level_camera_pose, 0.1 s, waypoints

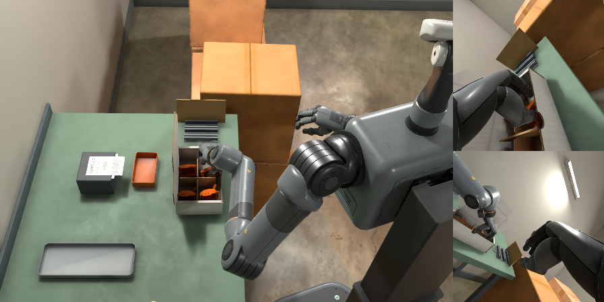R 272 1128 1048, -58 73 35, -73 -66 17, 14, tips 17 31 124, 25 62 124, 6 62 124, -13 40 67. L -22 1292 1014, -21 98 2, 24 7 -97, 30, tips 17 -23 124, 26 -70 124, 6 -70 125, -13 -40 66. Base. Camera 1332, 2 77 64, 100 -3 0
R568782512442573535427434517014t500500500i500500500m500500500r500500500 L495823504479598502524507403030t500500500i500500500m500500500r500500500 B500500500

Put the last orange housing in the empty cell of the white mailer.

Ri500499500r500500499 L493808502480598502523507403030i500501500
